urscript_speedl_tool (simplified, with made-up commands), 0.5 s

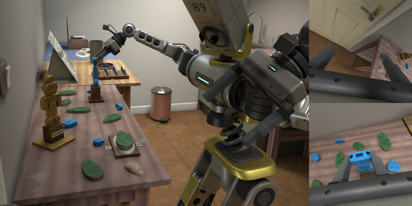R -270 302 1461, -74 64 -22, -29 1 96, 45. L 139 198 506, -73 68 -9, -43 -34 84, 110. Base. Camera 514, 1 33 94, 100 -4 0

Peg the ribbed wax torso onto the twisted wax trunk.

right: speedl(in_tool([-0.025, 0.000, 0.021, 0.00, -0.02, 0.00]), a=5)
right: rq_move(174)
left: speedl(in_tool([0.000, 0.000, 0.000, 0.00, 0.00, 0.00]), a=5)
left: rq_move(0)
set_base([0.000, 0.000, 0.000])
